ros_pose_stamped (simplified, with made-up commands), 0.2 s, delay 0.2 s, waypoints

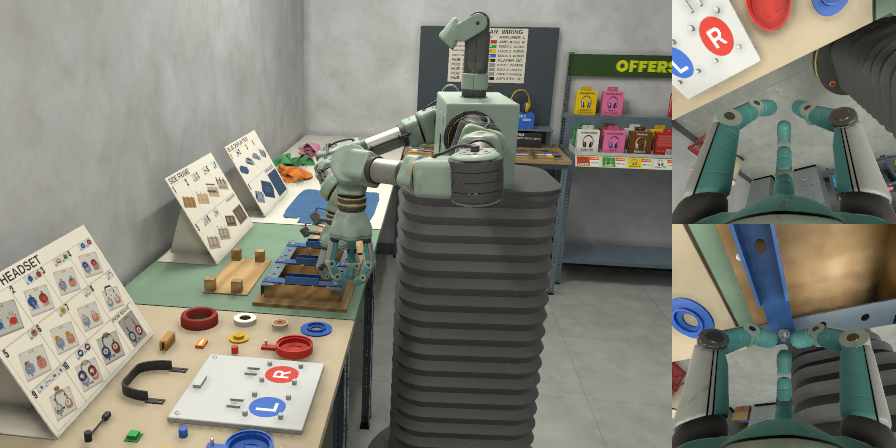R 360 102 64, 0 0 -100, -73 -68 0, 18, tips 0 -17 133, 14 9 133, -15 9 133. L 315 411 187, 0 0 -100, 0 -100 0, 21, tips 0 19 146, 16 -9 147, -16 -9 147. Base. Camera 276 1729 702, 5 -96 -29, -100 -6 1
right_pose: {position: {x: 0.3597, y: 0.1021, z: 0.0635}, orientation: {x: -0.916, y: 0.401, z: -0.001, w: 0.001}}
right_gripper: {position: 0.0178}
right_thumb: {thumb_x: 0.0000, thumb_y: -0.0169, thumb_z: 0.1325}
right_index: {index_x: 0.0143, index_y: 0.0088, index_z: 0.1327}
right_middle: {middle_x: -0.0146, middle_y: 0.0087, middle_z: 0.1327}
left_pose: {position: {x: 0.3146, y: 0.4109, z: 0.1872}, orientation: {x: 1.000, y: 0.000, z: -0.001, w: 0.000}}
left_gripper: {position: 0.0211}
left_thumb: {thumb_x: 0.0000, thumb_y: 0.0190, thumb_z: 0.1465}
left_index: {index_x: 0.0159, index_y: -0.0091, index_z: 0.1465}
left_middle: {middle_x: -0.0160, middle_y: -0.0090, middle_z: 0.1466}
base: {forward: 0.0000, left: 0.0000, turn_left: 0.000}

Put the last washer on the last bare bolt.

right_pose: {position: {x: 0.3600, y: 0.1023, z: 0.0922}, orientation: {x: -0.918, y: 0.397, z: 0.002, w: 0.002}}
right_gripper: {position: 0.0167}
right_thumb: {thumb_x: 0.0000, thumb_y: -0.0171, thumb_z: 0.1326}
right_index: {index_x: 0.0145, index_y: 0.0088, index_z: 0.1326}
right_middle: {middle_x: -0.0138, middle_y: 0.0083, middle_z: 0.1327}
left_pose: {position: {x: 0.3146, y: 0.4104, z: 0.1874}, orientation: {x: 1.000, y: 0.000, z: 0.000, w: 0.000}}
left_thumb: {thumb_x: 0.0000, thumb_y: 0.0194, thumb_z: 0.1472}
left_index: {index_x: 0.0163, index_y: -0.0092, index_z: 0.1467}
left_middle: {middle_x: -0.0163, middle_y: -0.0091, middle_z: 0.1467}
base: {forward: 0.0000, left: 0.0001, turn_left: -0.001}
